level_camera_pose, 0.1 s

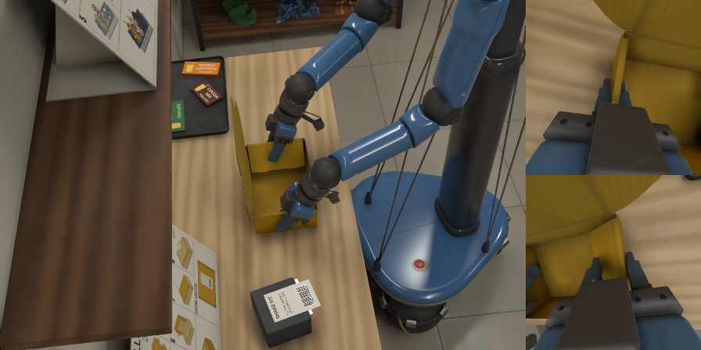R -95 1520 1294, -38 92 -14, -10 11 99, 46. L -78 1553 1071, -54 84 -6, -9 1 100, 13. Base. Camera 1580, -6 78 62, 100 8 0
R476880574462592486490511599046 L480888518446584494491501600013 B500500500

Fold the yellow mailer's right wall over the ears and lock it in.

R476884573454589492490504599045 L480889518445583493491502600006
